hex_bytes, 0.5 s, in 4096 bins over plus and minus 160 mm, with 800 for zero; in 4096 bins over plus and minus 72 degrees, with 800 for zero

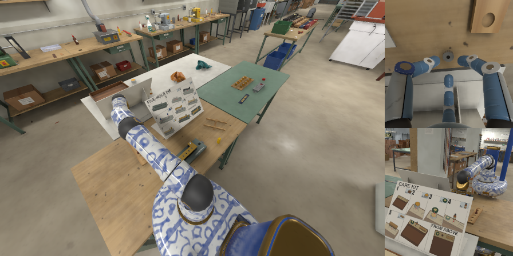R -426 705 604, -4 100 4, -98 -3 -20, 37, tips 0 -26 147, 23 13 147, -23 13 147. Base. Camera 761, 0 76 65, 100 0 0

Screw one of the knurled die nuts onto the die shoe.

7FD7EC8BC800800800BD0800800800800800800800800800800800800
